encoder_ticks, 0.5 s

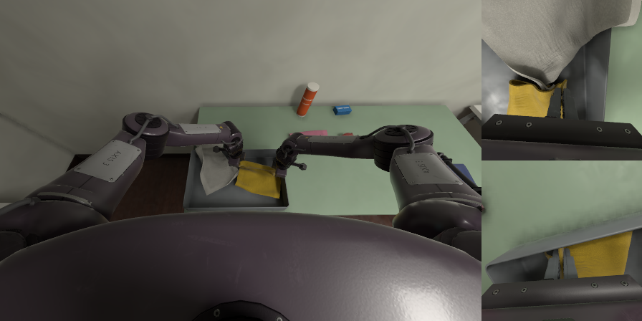R joints 65 31 -115 75 -47 -18 56, 466 -200 71, 10 -6 -99, -97 20 -11, 5. L joints 68 4 -118 56 -47 -7 44, 515 17 89, 12 -7 -99, 97 -20 13, 3. Torso joints 940. Base. Head 0 62. Camera 122 -1 852, 47 0 -89, 0 -100 0
2793,2399,740,2906,1518,1838,2690,5,2825,2092,705,2686,1517,1969,2549,3,940,0,0,2048,2049,2753

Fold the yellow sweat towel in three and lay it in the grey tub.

2781,2423,703,2976,1576,1764,2714,1,2812,2138,668,2800,1602,1855,2587,0,940,0,0,2048,2048,2753
